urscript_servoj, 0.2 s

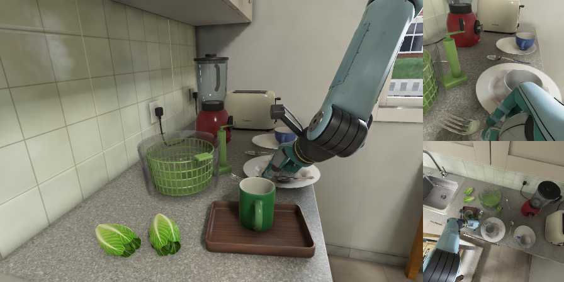R joints -55 48 47 123 68 -70 12, 309 519 77, 2 57 -82, 100 -2 1, 0, tips 15 37 125, 16 55 126, 6 44 68, -10 41 60, -21 40 54. Torso joints 714. Camera -268 469 370, 90 30 -33, 31 -95 -3
servoj([-0.9552, 0.8404, 0.8130, 2.1538, 1.1936, -1.2167, 0.2024])
rq_move(255)
set_thumb([0.015, 0.037, 0.125])
set_index([0.016, 0.055, 0.126])
set_middle([0.006, 0.044, 0.068])
set_ring([-0.010, 0.041, 0.060])
set_little([-0.021, 0.040, 0.054])
set_torso([0.714])

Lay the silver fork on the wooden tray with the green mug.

servoj([-0.9296, 0.7461, 0.8504, 2.2144, 1.2489, -1.1939, 0.1274])
set_thumb([0.016, 0.043, 0.123])
set_index([0.017, 0.049, 0.124])
